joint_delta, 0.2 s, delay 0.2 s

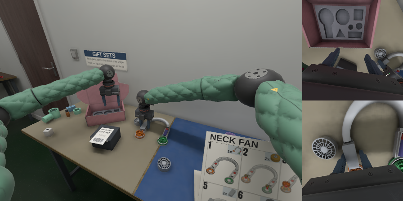R joints 103 -9 -115 75 -70 68 -105, 737 332 21, 0 0 -100, 3 -100 0, 40. L joints 75 73 -66 102 87 -100 55, 720 559 147, 0 0 -100, 45 -89 0, 76. Torso joints 564. Base. Camera 148 44 550, 82 34 -46, 38 -92 0

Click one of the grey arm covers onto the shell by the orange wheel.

R507503505505502505502500 L500501500502500500501500 B500500500
